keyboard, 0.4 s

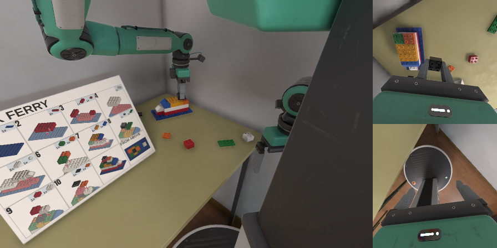R 250 382 361, 0 100 0, 99 0 12, 110. L -21 352 748, -1 100 -1, 25 -1 -97, 30. Base. Camera 491, 0 56 83, 100 -1 0

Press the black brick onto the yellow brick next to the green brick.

L> a17 f18 w80 q9 x15
